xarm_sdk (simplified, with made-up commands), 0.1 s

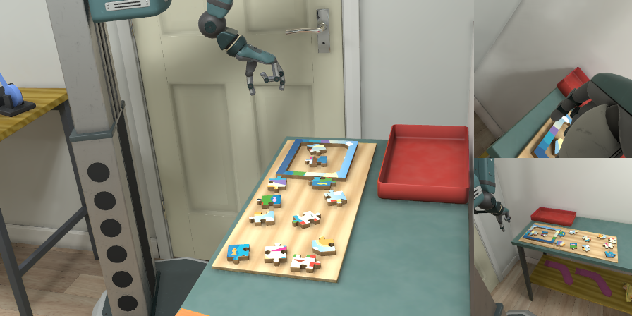R 395 -39 158, 9 -2 -100, 98 -14 10, 46, tips 15 4 125, 16 87 125, 6 44 74. Camera 304 -1659 699, -1 91 -42, 99 -4 -10
arm.set_servo_cartesian([395.3, -38.7, 158.0, 174.5, 0.6, 81.6])
arm.set_gripper_position(409)
arm.move_thumb(15.3, 4.1, 124.8)
arm.move_index(15.7, 86.7, 125.2)
arm.move_middle(6.1, 43.8, 74.3)

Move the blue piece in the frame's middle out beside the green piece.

arm.set_servo_cartesian([433.9, -92.7, 164.1, 170.0, 1.8, 75.5])
arm.set_gripper_position(324)
arm.move_thumb(15.3, 14.1, 125.8)
arm.move_index(15.7, 72.7, 125.2)
arm.move_middle(6.1, 43.8, 71.3)
